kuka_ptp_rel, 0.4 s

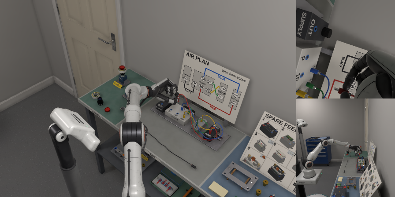R joints -44 42 69 -102 73 8, 765 323 162, 44 -82 -37, 88 48 0, 0, tips 24 52 154, 28 79 157, 9 64 89, -15 61 79, -31 59 72. Torso joints 430. Base. Camera -298 -419 1307, 55 51 -66, 67 -74 -1

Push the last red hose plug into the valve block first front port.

PTP_REL {A1 0.06, A2 3.28, A3 2.59, A4 -2.85, A5 -0.95, A6 6.95}
GRIP(0.1)
SET_thumb({thumb_x 1.1, thumb_y 0.0, thumb_z 1.0})
